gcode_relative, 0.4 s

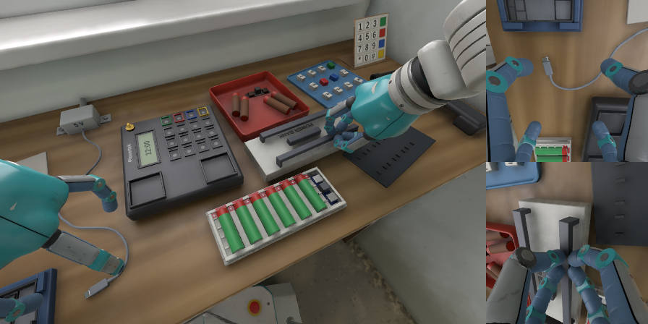R 388 -208 45, 39 15 -91, -85 44 -29, 9, tips 0 -12 121, 10 0 120, 0 10 120, -13 0 122. L 233 165 74, 0 1 -100, 46 89 1, 91, tips 0 52 123, 52 0 123, 0 -52 123, -52 0 123. Base. Head -7 53. Camera 149 -9 311, 59 -7 -80, -12 -99 0

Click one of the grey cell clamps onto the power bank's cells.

T1 G91 G1 X0.5 Y0.5 Z-0.7 A0.5 B-2.2 C0.0 S0.0
T1 M100 (thumb) 0.0 -12.6 10.5
T1 M100 (index) 16.2 0.0 16.9
T1 M100 (middle) 0.0 15.5 17.0
T1 M100 (ring) -16.1 0.0 18.3
T2 G91 G1 X0.0 Y0.0 Z0.0 A0.0 B0.0 C0.0 S91.2
